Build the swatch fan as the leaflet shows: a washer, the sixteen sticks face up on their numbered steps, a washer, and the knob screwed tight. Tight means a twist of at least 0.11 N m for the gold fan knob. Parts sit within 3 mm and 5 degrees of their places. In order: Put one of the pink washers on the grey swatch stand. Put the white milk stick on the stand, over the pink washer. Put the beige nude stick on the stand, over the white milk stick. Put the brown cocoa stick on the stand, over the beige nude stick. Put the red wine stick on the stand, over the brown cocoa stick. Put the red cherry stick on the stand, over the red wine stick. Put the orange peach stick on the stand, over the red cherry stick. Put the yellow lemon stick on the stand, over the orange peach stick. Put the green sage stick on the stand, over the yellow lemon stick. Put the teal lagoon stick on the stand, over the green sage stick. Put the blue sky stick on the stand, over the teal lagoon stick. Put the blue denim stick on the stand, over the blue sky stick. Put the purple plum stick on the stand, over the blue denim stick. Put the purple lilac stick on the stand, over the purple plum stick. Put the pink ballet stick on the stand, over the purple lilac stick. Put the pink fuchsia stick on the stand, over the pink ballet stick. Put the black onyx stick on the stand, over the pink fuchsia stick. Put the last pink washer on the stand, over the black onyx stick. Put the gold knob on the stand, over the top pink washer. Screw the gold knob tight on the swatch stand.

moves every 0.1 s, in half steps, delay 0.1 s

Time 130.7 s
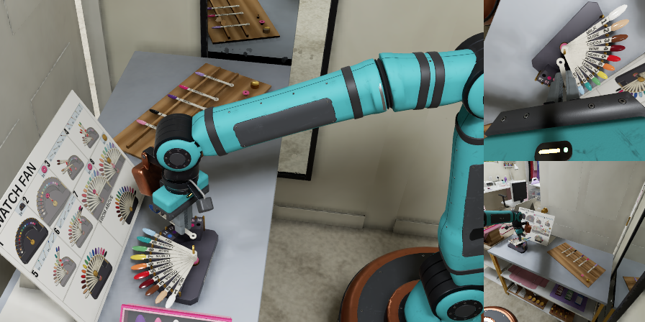C541 R477720448500600501435500424008

R502508493
hold
hold
hold
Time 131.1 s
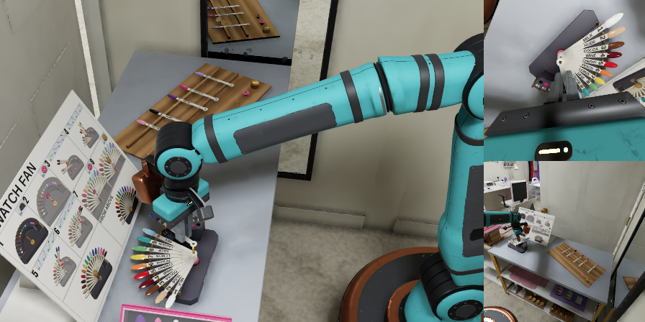C541 R477722445500600500435500424008

hold
hold
R501498502
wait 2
R501500502
R502502499
R502506499
R502510499
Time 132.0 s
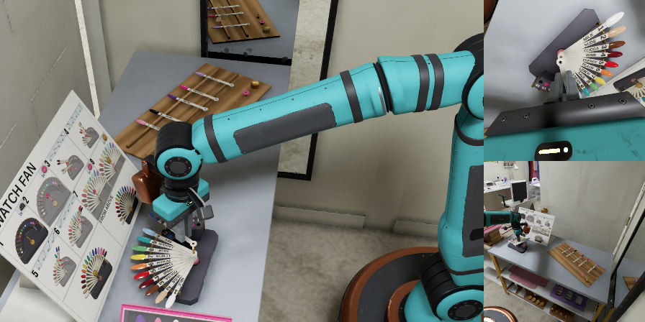C541 R477722446500600500435500424008

R501516502
R501520502
R503528500
R502530499
